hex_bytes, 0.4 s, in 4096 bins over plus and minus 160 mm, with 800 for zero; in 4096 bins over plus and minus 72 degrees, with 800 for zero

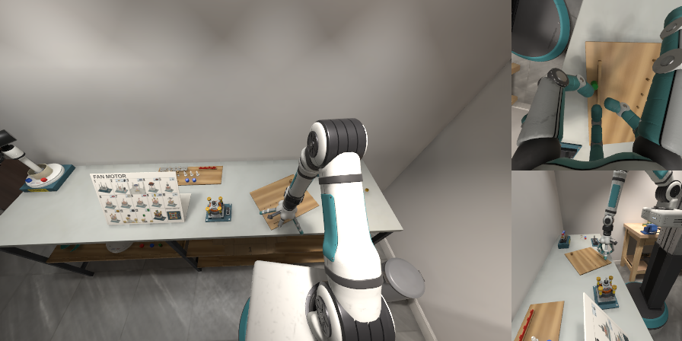R 145 900 435, -7 100 7, 43 -4 90, 24, tips 0 -21 132, 113 -36 129, 12 16 132, -12 16 132, -113 -37 129. Base. Camera 1808, 0 76 65, 100 0 0

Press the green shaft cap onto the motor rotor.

7DD8138BE7FF80B7F5D88800800800800800800800800800800800800800800800800800800
